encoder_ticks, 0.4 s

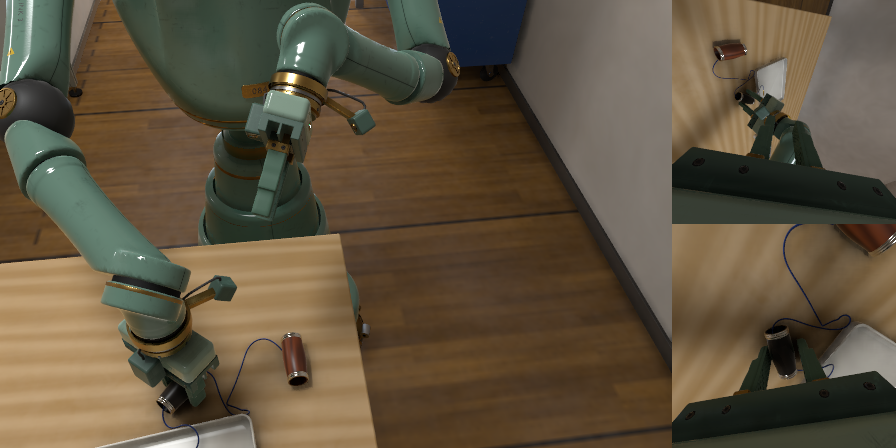R joints 63 18 -60 49 86 -100 108, 587 -214 20, 1 0 -100, 79 62 1, 37. L joints 47 6 -50 108 45 -92 155, 521 -71 239, 66 -48 -57, 57 -18 81, 26. Torso joints 393. Camera 991 -144 713, -65 22 -73, 31 95 1
2765,2248,1367,2605,3022,906,3277,37,2584,2111,1483,3275,2555,1000,3809,26,393

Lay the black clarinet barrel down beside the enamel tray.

2788,2280,1379,2687,3080,814,3354,52,2584,2111,1483,3276,2555,1000,3809,26,393
